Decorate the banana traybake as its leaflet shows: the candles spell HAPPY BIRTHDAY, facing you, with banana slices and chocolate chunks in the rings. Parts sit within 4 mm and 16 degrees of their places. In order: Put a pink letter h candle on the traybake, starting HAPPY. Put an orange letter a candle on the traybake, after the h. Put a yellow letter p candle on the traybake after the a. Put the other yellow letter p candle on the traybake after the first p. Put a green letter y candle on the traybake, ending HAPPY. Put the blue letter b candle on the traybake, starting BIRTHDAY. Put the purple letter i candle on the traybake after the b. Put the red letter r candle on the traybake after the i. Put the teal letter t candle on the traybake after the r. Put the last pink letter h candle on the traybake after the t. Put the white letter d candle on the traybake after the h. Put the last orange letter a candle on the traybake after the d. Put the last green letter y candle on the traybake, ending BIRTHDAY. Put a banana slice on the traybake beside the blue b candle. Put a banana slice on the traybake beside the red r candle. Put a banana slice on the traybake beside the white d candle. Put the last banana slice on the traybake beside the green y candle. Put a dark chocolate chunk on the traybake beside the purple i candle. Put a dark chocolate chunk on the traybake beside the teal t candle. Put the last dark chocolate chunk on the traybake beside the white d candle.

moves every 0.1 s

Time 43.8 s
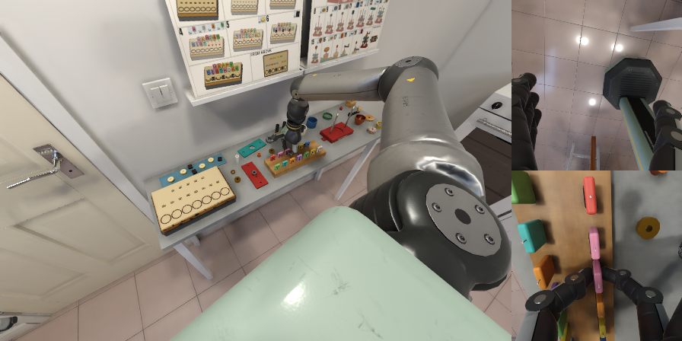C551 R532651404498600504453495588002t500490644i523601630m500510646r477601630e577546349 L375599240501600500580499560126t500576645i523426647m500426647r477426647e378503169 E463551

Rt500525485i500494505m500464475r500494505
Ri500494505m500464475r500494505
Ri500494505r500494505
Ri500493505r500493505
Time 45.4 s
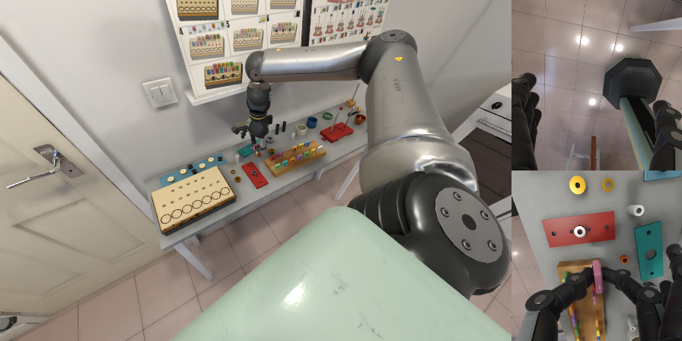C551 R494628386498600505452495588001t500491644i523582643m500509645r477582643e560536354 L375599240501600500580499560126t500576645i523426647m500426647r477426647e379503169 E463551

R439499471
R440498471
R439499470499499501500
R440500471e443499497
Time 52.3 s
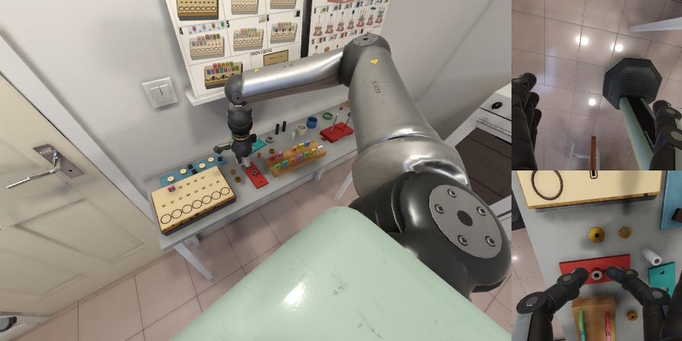C551 R486636373497600505451494587019t500481645i523600632m500518647r477600632e555538356 L375599239501600500580499560126t500576645i523426647m500426647r477426647e379503169 E463551

R561499519499501499500
R561499519
R561500519
R560501519500501500500e540507482
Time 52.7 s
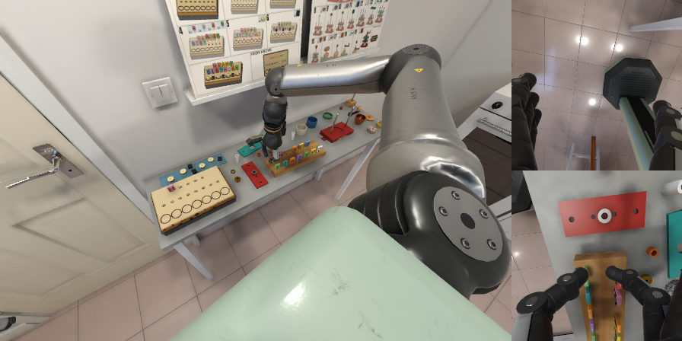C551 R512636382497600504452495588019t500481645i523600632m500518647r477600632e577541349 L375598240501600500580499560126t500576645i523426647m500426647r477426647e379503169 E463551

R560503519e536506481
R553506517e527507484
R538511512
R522512507
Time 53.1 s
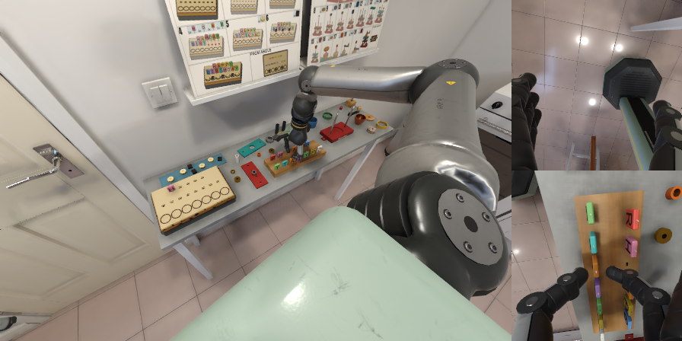C551 R534639389497600504453495588019t500481645i523600632m500518647r477600632e589544342 L375598240501600500580499560126t500576645i523426647m500426647r477426647e378503169 E463551

R510507502
R502501499501500499500
hold
hold
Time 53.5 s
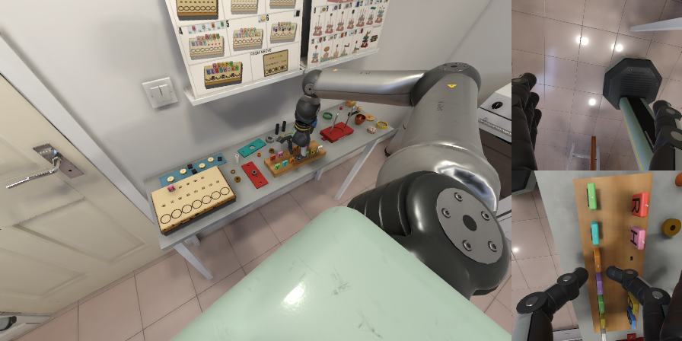C551 R537641390498600505453495588019t500481645i523600632m500518647r477600632e591545341 L375599240501600500580499560126t500576645i523426647m500426647r477426647e378503169 E463551

hold
hold
R498499499
hold
hold
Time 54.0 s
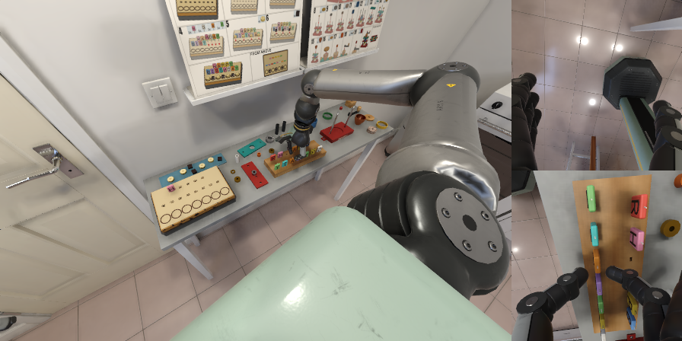C551 R536641390498600505453495588019t500481645i523600632m500518647r477600632e590545341 L375599240501600500580499560126t500576645i523426647m500426647r477426647e378503169 E463551

R500499499
hold
hold
R500506499
R500516500i500503497m500499500r500503497
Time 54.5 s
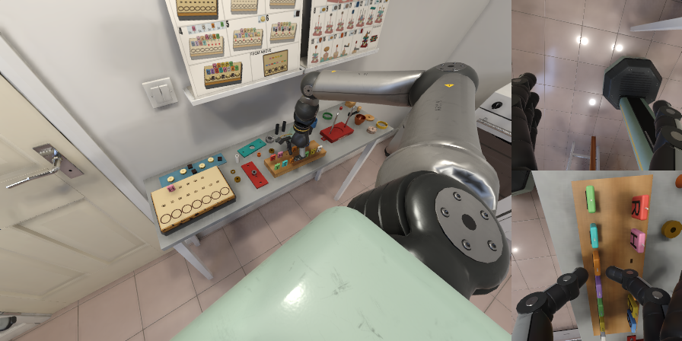C551 R536643390498600505453495588019t500481645i523600632m500518647r477600632e590545342 L375599240501600500580499560126t500576645i523426647m500426647r477426647e378503169 E463551

R501521500t500503500m500496500
R501519500t500504500m500495500
R500511499t500504500i500503497m500495500r500503497
R500503498t500504500m500495500
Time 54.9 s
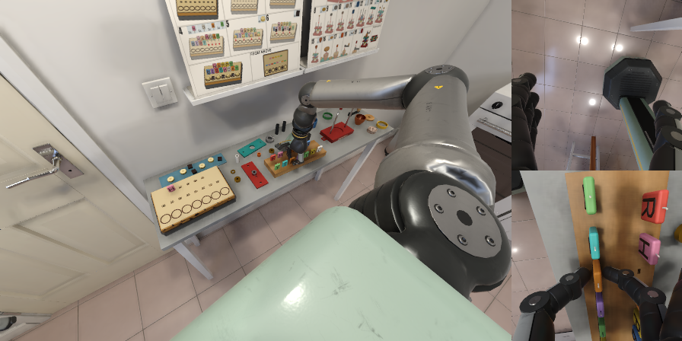C551 R536651390498600504453495588010t500485645i523599632m500513647r477599632e588547343 L375599240501600500580499560126t500576645i523426647m500426647r477426647e378503169 E463551

Rt500504500m500495500
Rt500504500m500495500
Rt500504501m500497500
R500494499t500501499m500496498
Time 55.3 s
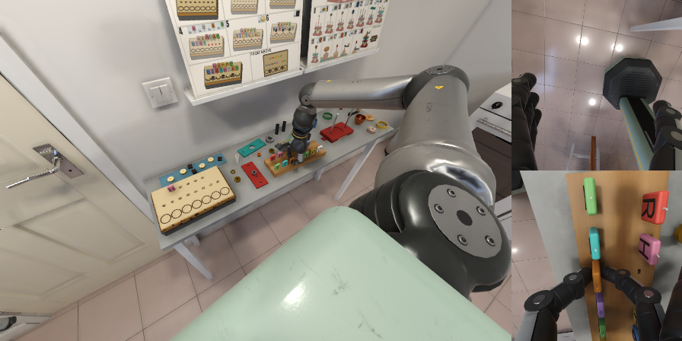C551 R536650390498600505453495588005t500488645i523599632m500511648r477599632e588547343 L375599240501600500580499560126t500576645i523426647m500426647r477426647e378503169 E463551

R500487499t500511494i500502499m500480489r500502499
R500479499t500521488i500499501m500466479r500499501
R500474498t500526485i500495504m500462473r500495504
R487469494i500493505m500463474r500493505
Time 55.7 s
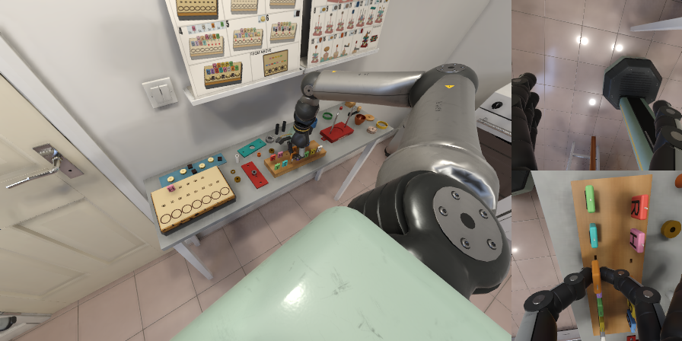C551 R536641390498600505453495588001t500489644i523597634m500508646r477597634e590546341 L375599240501600500580499560126t500576645i523426647m500426647r477426647e378503169 E463551

R469465489i500493505r500493505
R454470485t500524486i500493505r500493505
R445480482i500493504r500493504
R440488480500499500500i500493504r500493504e459485520
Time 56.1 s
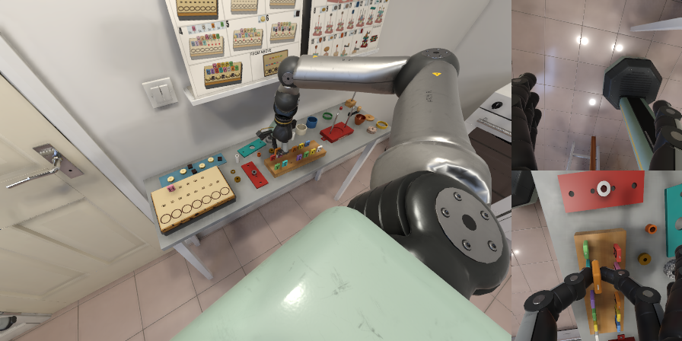C551 R514630383498600505453494588001t500490644i523587641m500508646r477587641e581541347 L375599240501600500580499560126t500576645i523426647m500426647r477426647e378503169 E463551

R439493479e455486519
R439496480i500495503r500495503e449483517
R439497479499499500500i500495503r500495503e446483514
R440498480e445490511
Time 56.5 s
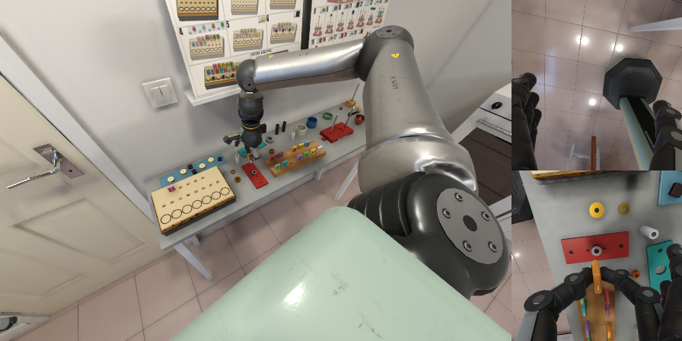C551 R488629375498600504451495587001t500490644i523582644m500508646r477582644e560534354 L375599240501600500580499560126t500576645i523426647m500426647r477426647e379503169 E463551

R439499479500499501500e444497508
R440499480e445499504
R440499480500499501500e442499500
R441499480e440498495
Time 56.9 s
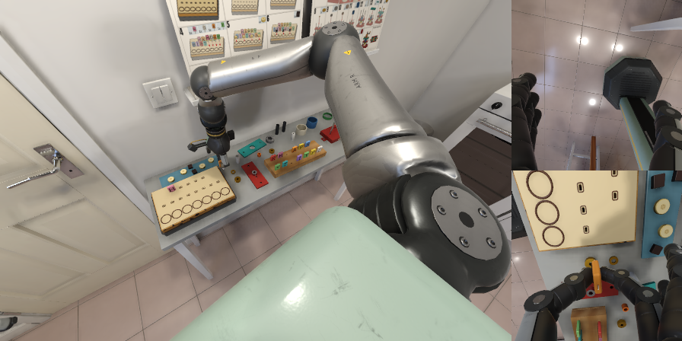C551 R461629366498600504450495587001t500490644i523580645m500508646r477580645e535533356 L375599239501600500580499560126t500576645i523426647m500426647r477426647e379503169 E463551

R439499479
R440500480501499501500
R441501480
R444507481
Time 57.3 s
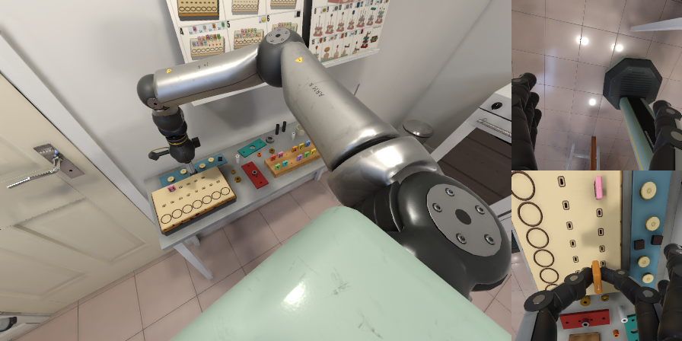C551 R434630358498600505450495586001t500490644i523580645m500508646r477580645e509534351 L375599239501600500580499560126t500576645i523426647m500426647r477426647e379503169 E463551

R451515483e447512476
R468519489
R488520496
R501514500
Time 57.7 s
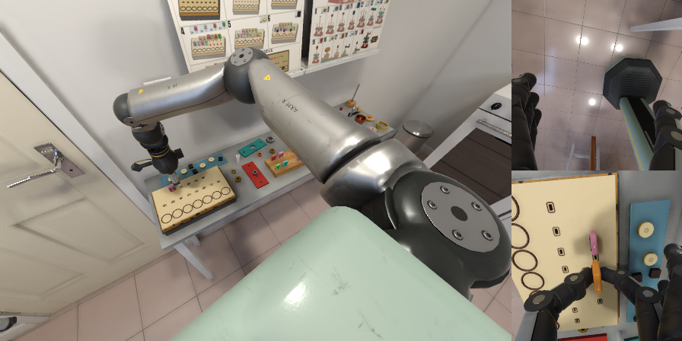C551 R423638354498600505450495586001t500490644i523580645m500508646r477580645e494540344 L375599240501600500580499560126t500576645i523426647m500426647r477426647e380503169 E463551

hold
hold
hold
hold
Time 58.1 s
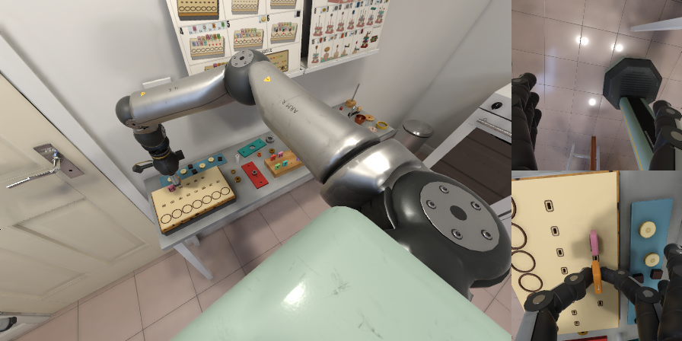C551 R422639354497600505450494586001t500490644i523580645m500508646r477580645e494541344 L375599239501600500580499560126t500576645i523426647m500426647r477426647e379503169 E463551

hold
hold
R503500501
hold
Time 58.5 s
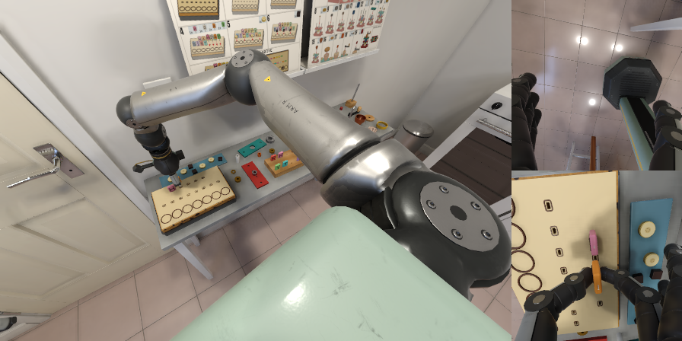C551 R423639354497600505450494586001t500490644i523580645m500508646r477580645e494541344 L375599240501600500580499560126t500576645i523426647m500426647r477426647e379503169 E463551

hold
hold
R502501499
R502504499
R501504501
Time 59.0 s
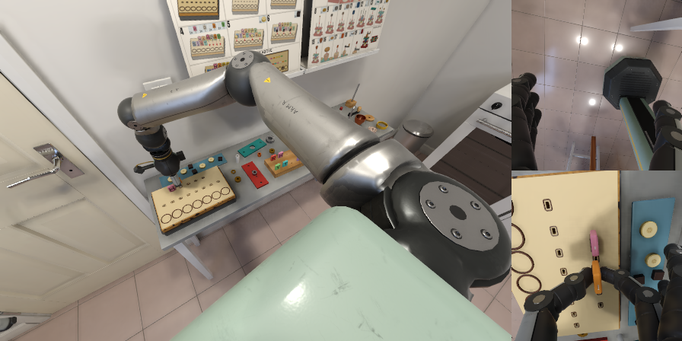C551 R423640354497600505450494586001t500490644i523580645m500508646r477580645e494541344 L375599240501600500580499560126t500576645i523426647m500426647r477426647e379503169 E463551

R500502503
R500501501
R502501498
R504501496
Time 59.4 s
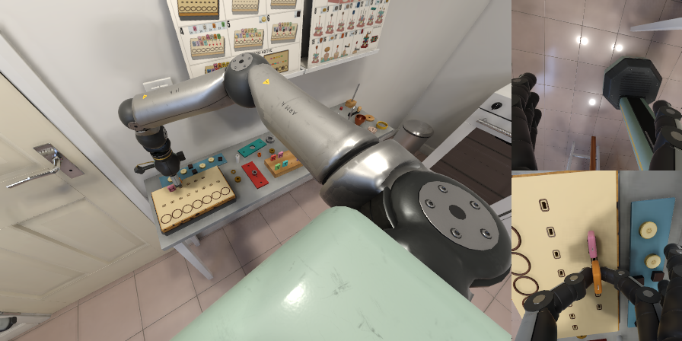C551 R423641354497600505450494586001t500490644i523580645m500508646r477580645e493542344 L375599240501600500580499560126t500576645i523426647m500426647r477426647e379503169 E463551

R504501496
R501500500
R499500504
R500501502
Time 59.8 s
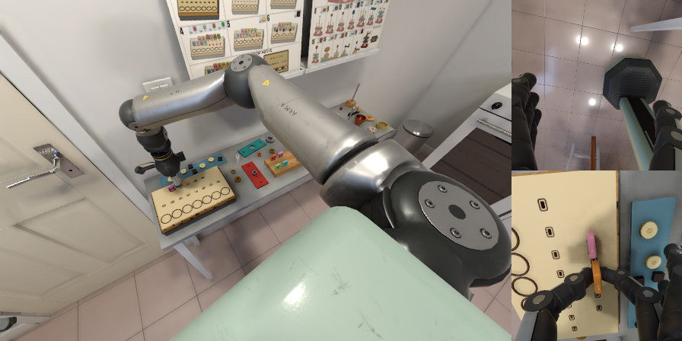C551 R422642355497600505450494586001t500490643i523580645m500508646r477580645e493542344 L375599239501600500580499560126t500576645i523426647m500426647r477426647e379503169 E463551

R502501498
hold
hold
hold
R502504499
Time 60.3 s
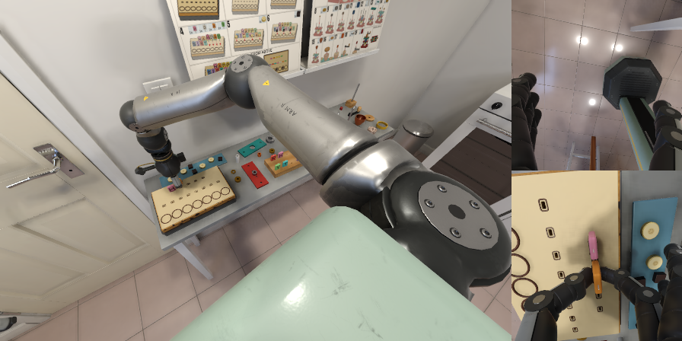C551 R423642354497600505450494586001t500490643i523580645m500508646r477580645e493543344 L375599239501600500580499560126t500576645i523426647m500426647r477426647e379503169 E463551

R502508499t500518490m500471482
R502508499t500506497m500489495
R502507499t500499500m500500501
R502505499m500501500
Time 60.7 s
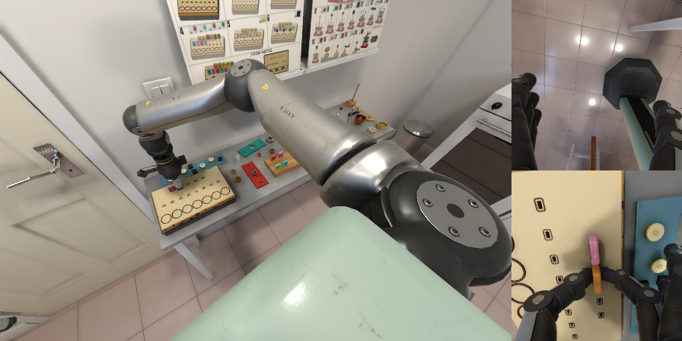C551 R423646354497600505450494586003t500488644i523580645m500510646r477580645e493545344 L375599239501600500580499560126t500576645i523426647m500426647r477426647e379503169 E463551

R501502499t500499500
R501500500m500500499
Rt500497500m500501499
Rt500493500i500507496m500506499r500507496
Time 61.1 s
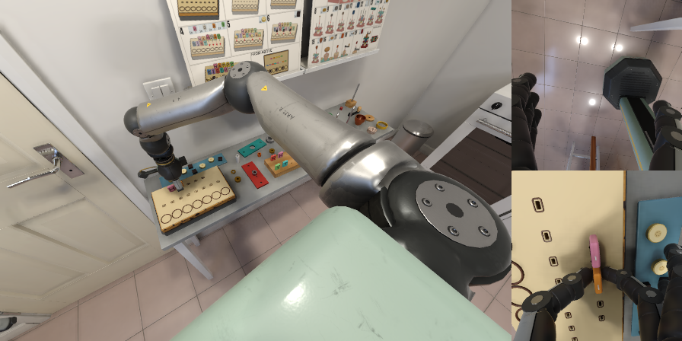C551 R423646354497600505450494586007t500487644i523580645m500512646r477580645e493546344 L375599240501600500580499560126t500576645i523426647m500426647r477426647e379503169 E463551

Rt500492501i500513492m500507500r500513492
Rt500495501i500516489m500505501r500516489
Rt500498501i500515490r500515490
Ri500510492r500510492
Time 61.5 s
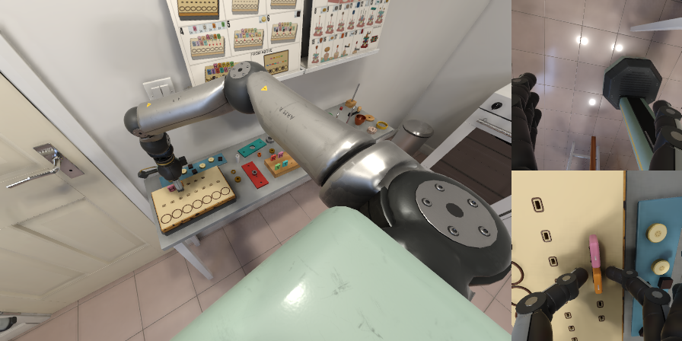C551 R423646354497600505450494586019t500481645i523596635m500518647r477596635e493546344 L375599240501600500580499560126t500576645i523426647m500426647r477426647e379503169 E463551

R502495499i500506495r500506495
R502484499i500504497r500504497
R508476502
R529477509e525483513
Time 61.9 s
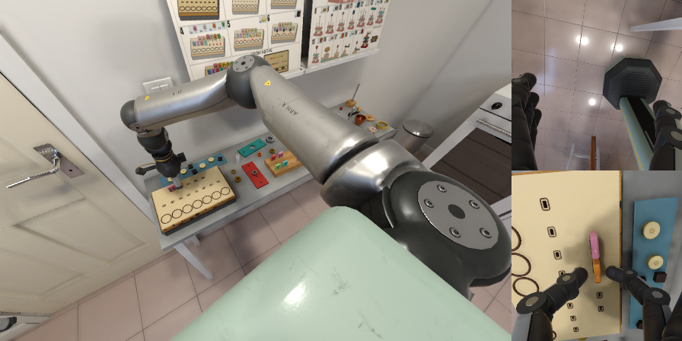C551 R424641354497600505450494586019t500481645i523603629m500518647r477603629e495542345 L375599240501600500580499560126t500576645i523426647m500426647r477426647e379503169 E463551

R549483517e544485521
R561491522499500500500e553491522
R564498522e554495518
R564500523e556496514
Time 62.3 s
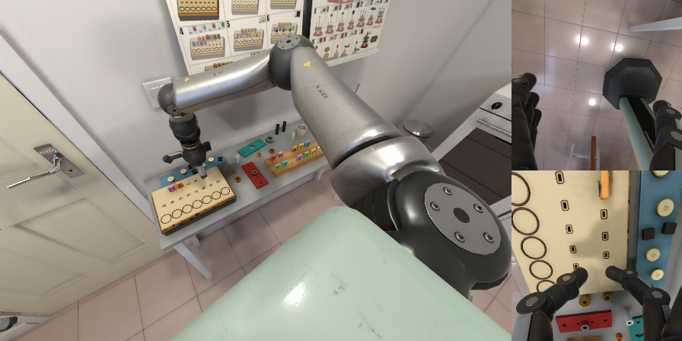C551 R447636363497600505450494586019t500481645i523603629m500518647r477603629e518537354 L375599240501600500580499560126t500576645i523426647m500426647r477426647e379503169 E463551

R563500522e557499510
R563499521500501499500e554498505
R564500522
R563499522
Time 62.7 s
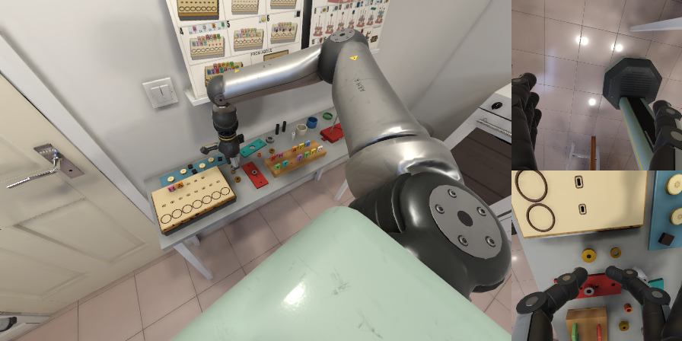C551 R475636373497600505450495587019t500481645i523603629m500518647r477603629e544536357 L375599239501600500580499560126t500576645i523426647m500426647r477426647e379503169 E463551

R563499522500501500500
R563500522e549504491
R563500522e546504488
R562499522e545504485
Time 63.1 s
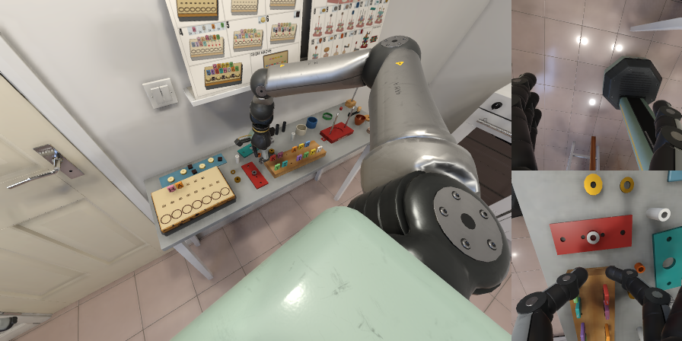C551 R502637382497600505451494587019t500481645i523603629m500518647r477603629e568538352 L375599240501600500580499560126t500576645i523426647m500426647r477426647e378503169 E463551

R563499521500501499500e540505484
R563499521
R563500522
R563500522500501500500
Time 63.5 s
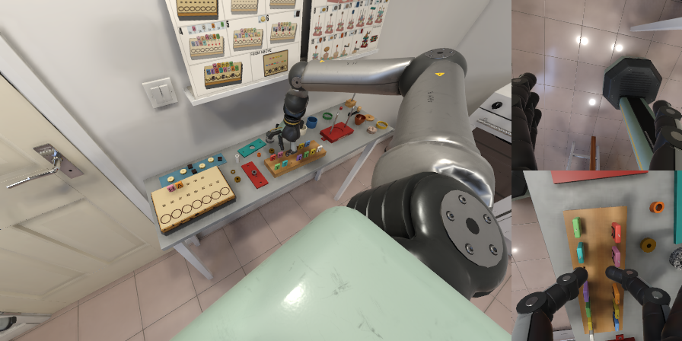C551 R530636392497600504452495587019t500481645i523603629m500518647r477603629e585541344 L375599240501600500580499560126t500576645i523426647m500426647r477426647e378503169 E463551

R562500521
R560502521
R555505519
R540510513
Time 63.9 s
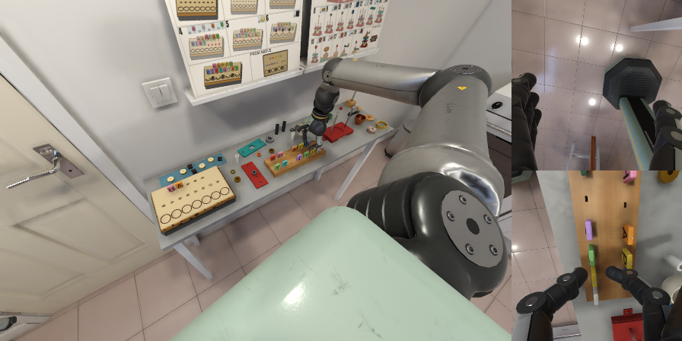C551 R556638402497600504452495588019t500481645i523603629m500518647r477603629e594546338 L375599240501600500580499560126t500576645i523426647m500426647r477426647e378503169 E463551

R524512507
R510508503
hold
hold
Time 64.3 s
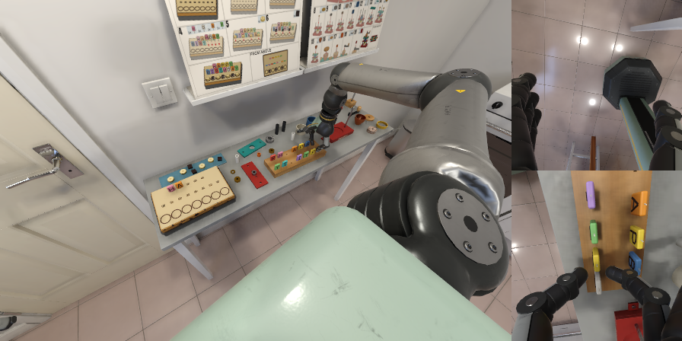C551 R562642404497600504452495588019t500481645i523603629m500518647r477603629e594547338 L375599240501600500580499560126t500576645i523426647m500426647r477426647e378503169 E463551

hold
hold
hold
R498498498
R498498497
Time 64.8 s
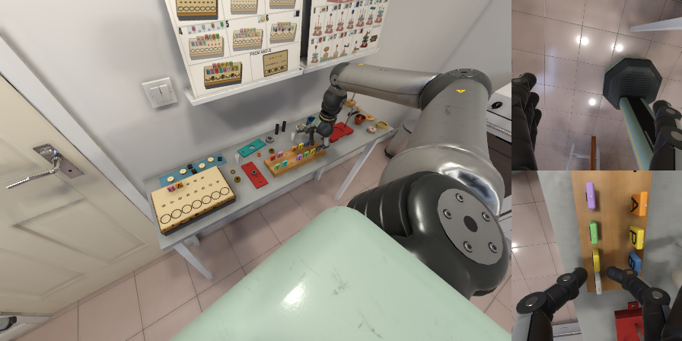C551 R562641404497600504452495588019t500481645i523603629m500518647r477603629e595547338 L375599240501600500580499560126t500576645i523426647m500426647r477426647e378503169 E463551

hold
hold
R500501499
R500510499
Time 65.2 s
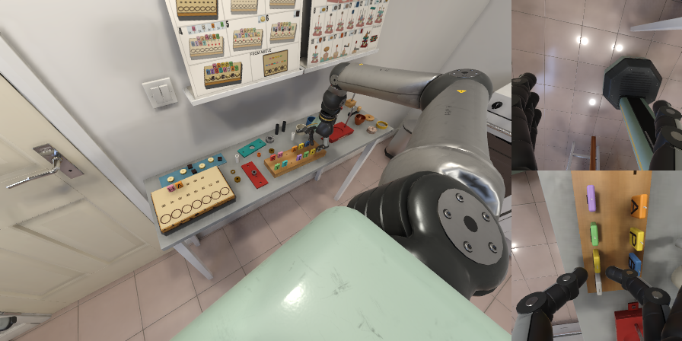C551 R562642404497600505452495588019t500481645i523603629m500518647r477603629e595547338 L375599240501600500580499560126t500576645i523426647m500426647r477426647e378503169 E463551

R500518499t500502500m500498500
R500520499t500505500m500495500
R500516499t500505500m500494500
R500509499t500505500m500494500
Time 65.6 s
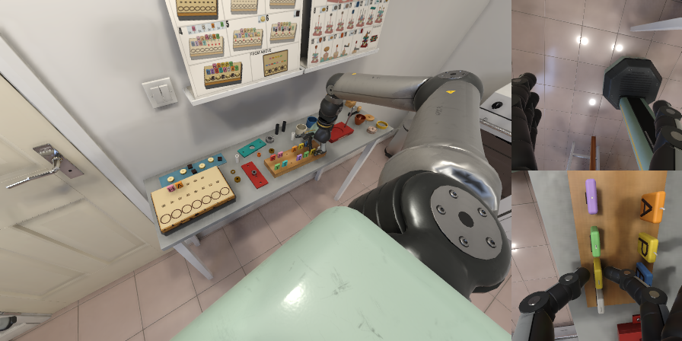C551 R562650404497600504452495588012t500484645i523603629m500514647r477603629e593548339 L375599240501600500580499560126t500576645i523426647m500426647r477426647e378503169 E463551

Rt500505500m500494500
Rt500505500m500494500
R500498498t500505500m500499500
R500497498t500506497m500489495
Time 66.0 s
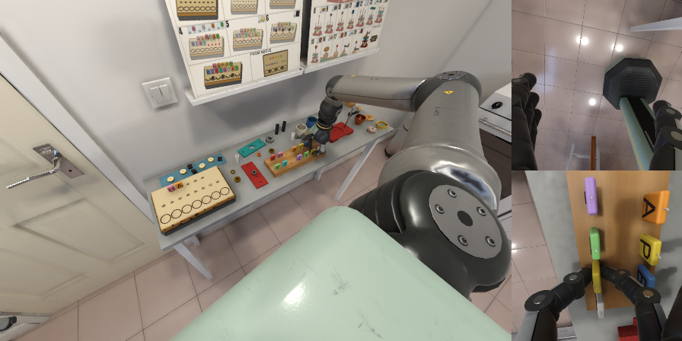C551 R562651404497600504452495588005t500488645i523603629m500510648r477603629e593548339 L375599240501600500580499560126t500576645i523426647m500426647r477426647e378503169 E463551

R500491499t500515492i500497503m500474485r500497503
R500483499t500523486i500494505m500462474r500494505
R500476498t500525485i500492506m500461472r500492506
R496470497i500494505r500494505
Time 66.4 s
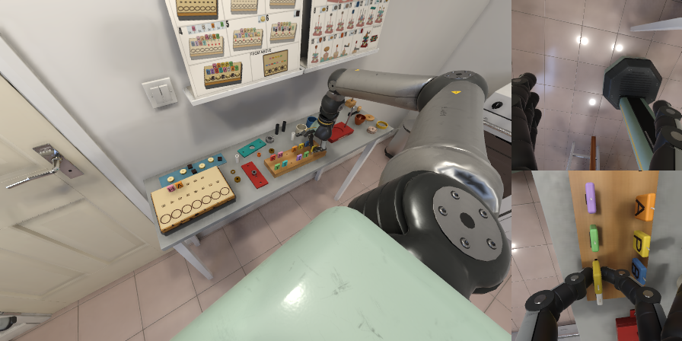C551 R562644404497600505452495588001t500490644i523597634m500509646r477597634e595548338 L375599240501600500580499560126t500576645i523426647m500426647r477426647e378503169 E463551

R478466491i500494505m500461473r500494505
R460466485i500493505r500493505
R446474481i500494504r500494504
R439484479
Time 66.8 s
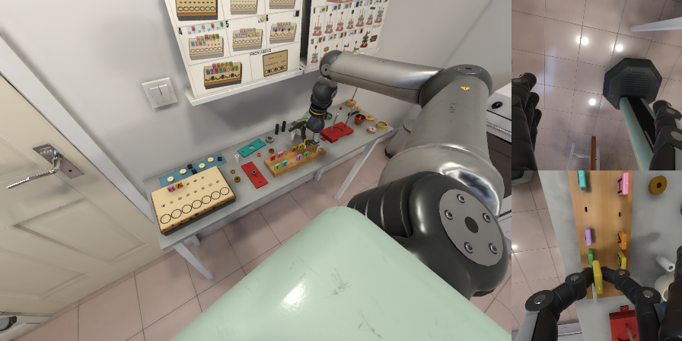C551 R546631398497600505452494588001t500490644i523589640m500509646r477589640e592545339 L375599240501600500580499560126t500576645i523426647m500426647r477426647e378503169 E463551

R438491478i500496502r500496502e472486518
R438495477
R438497477500499500500i500495502r500495502
R438499476i500495502r500495502
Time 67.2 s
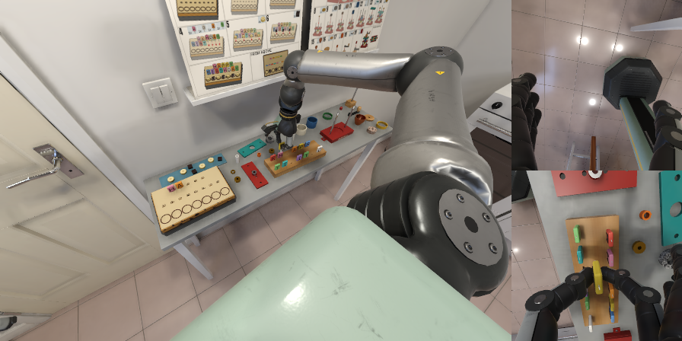C551 R519629389498600505452495588001t500490644i523585642m500509646r477585642e580540347 L375599240501600500580499560126t500576645i523426647m500426647r477426647e378503169 E463551

R437498477499499501500i500495503r500495503e455489518
R437499477i500495503r500495503e452483515
R438499478500499501500e448487513
R437498477e446494511
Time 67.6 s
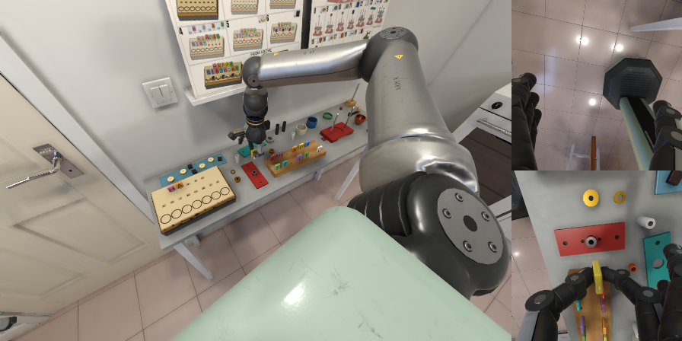C551 R491629379498600504451495587001t500490644i523579645m500509646r477579645e559534354 L375599240501600500580499560126t500576645i523426647m500426647r477426647e379503169 E463551

R438499477e445496507
R438499477500499501500
R438499477
R438499477
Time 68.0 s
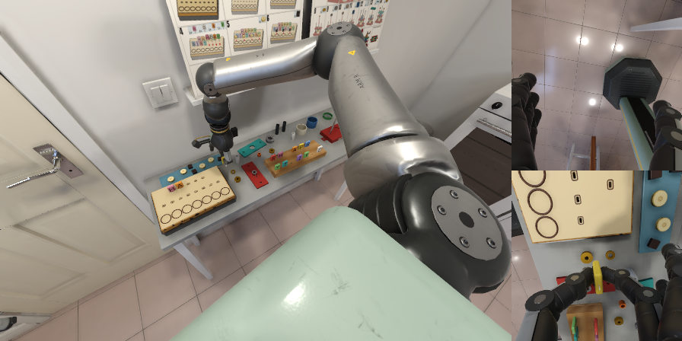C551 R463629369498600504450495586001t500490644i523578645m500509646r477578645e534533356 L375599239501600500580499560126t500576645i523426647m500426647r477426647e379503169 E463551

R438500478e438501490
R439502478501499500500
R444508479
R452516482
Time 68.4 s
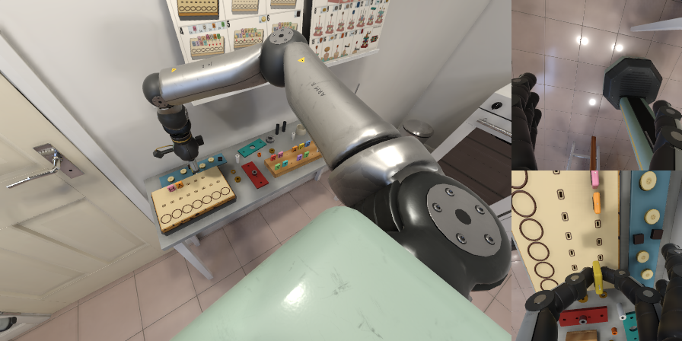C551 R437631360498600505449495586001t500490644i523578645m500509646r477578645e508535351 L375599239501600500580499560126t500576645i523426647m500426647r477426647e379503169 E463551

R472520490500500501500
R491520496
R501512500
hold
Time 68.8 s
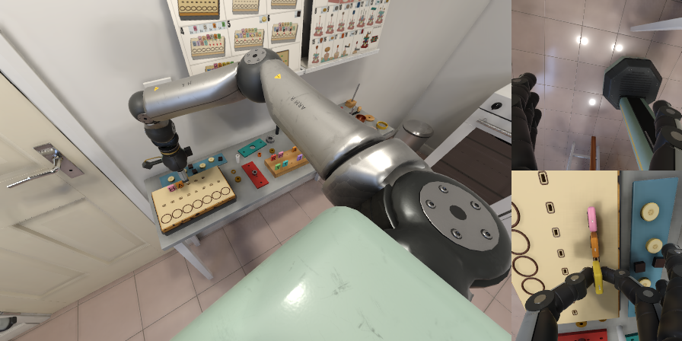C551 R429639357498600504449495586001t500490644i523578645m500509646r477578645e499541347 L375599240501600500580499560126t500576645i523426647m500426647r477426647e379503169 E463551

hold
hold
hold
R502500500
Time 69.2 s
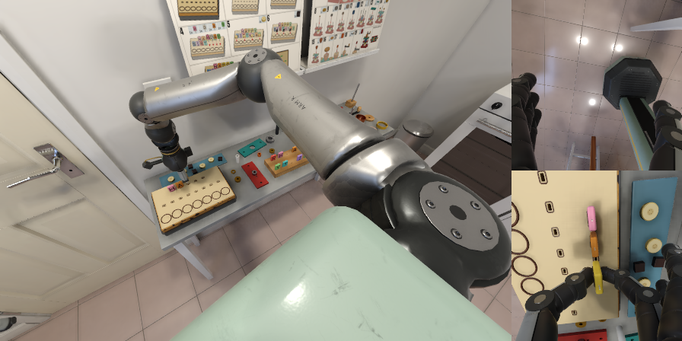C551 R429639357498600505449495586001t500490644i523578645m500509646r477578645e500541348 L375599239501600500580499560126t500576645i523426647m500426647r477426647e379503169 E463551

R503500501
R504501501
hold
hold
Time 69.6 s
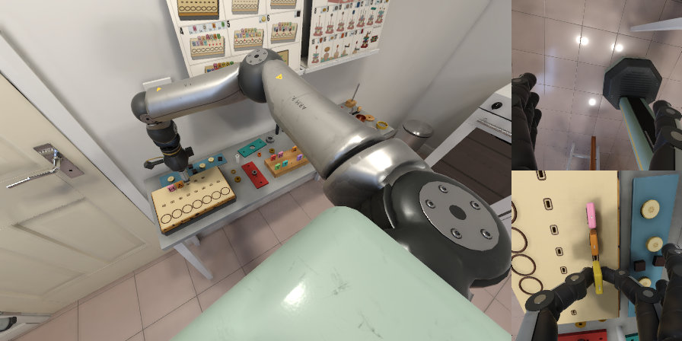C551 R429639358498600505449495586001t500490644i523578645m500509646r477578645e500541348 L375599239501600500580499560126t500576645i523426647m500426647r477426647e379503169 E463551

hold
R501502499
R502504499e496501498
R501504501
R499502503
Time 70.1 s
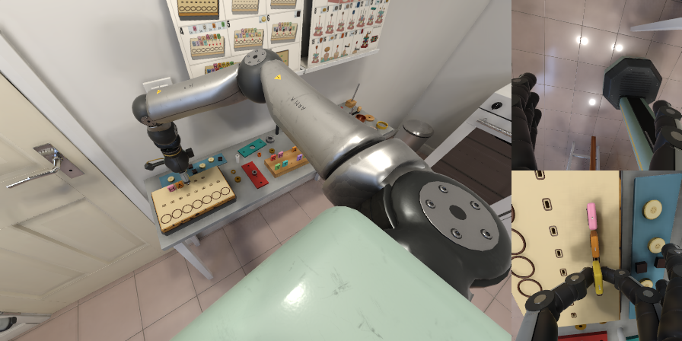C551 R429641358498600504449495586001t500490644i523578645m500509646r477578645e500541348 L375599239501600500580499560126t500576645i523426647m500426647r477426647e379503169 E463551

R501501501
R502501498t500523487i500500499m500460472r500500499
R504501496
R504501496
